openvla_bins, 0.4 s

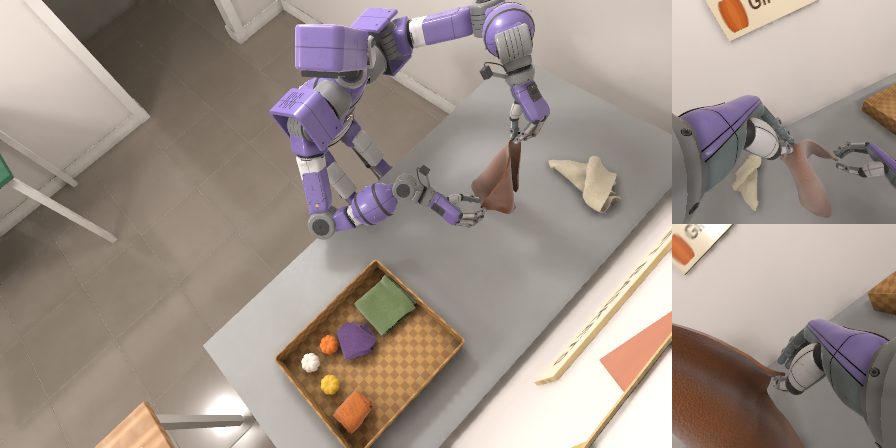R 418 -53 1205, 97 -14 20, 22 87 -45, 21, tips 15 29 124, 21 65 126, 4 65 126, -12 65 121. L 454 -220 1038, 1 57 82, -63 -64 44, 0, tips 16 -43 125, 23 -54 127, 3 -50 126, -13 -47 122. Base. Camera 1311, -19 -41 -89

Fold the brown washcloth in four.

132 127 129 128 128 128 55 128 128 128 128 128 128 128 128 128 128 128 128 128 128 128 128 128 128 0 128 128 128 128 128 128 128 128 128 128 128 128 128 128 128
